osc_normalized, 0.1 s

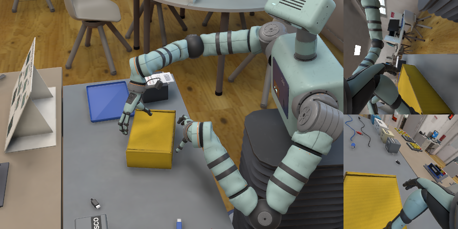R 584 -34 115, -26 6 -96, 75 63 -17, 81, tips 13 -20 99, 17 98 100, 3 98 101. L 444 44 115, 48 -30 -82, 19 95 -24, 81, tips 13 18 99, 18 -97 100, 3 -97 101. Base. Camera 536 1090 1025, -5 -79 -61, -100 6 0

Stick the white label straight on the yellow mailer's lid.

[-0.034, -0.071, 0.006, 0.011, -0.042, -0.014, -1.00, 0.001, 0.031, 0.019, 0.000, -0.031, 0.019, 0.000, -0.031, 0.019, 0.062, -0.001, 0.025, 0.028, 0.012, 0.014, -1.00, 0.000, -0.031, 0.019, 0.000, 0.038, 0.019, 0.000, 0.037, 0.019, 0.000, 0.000, 0.000]
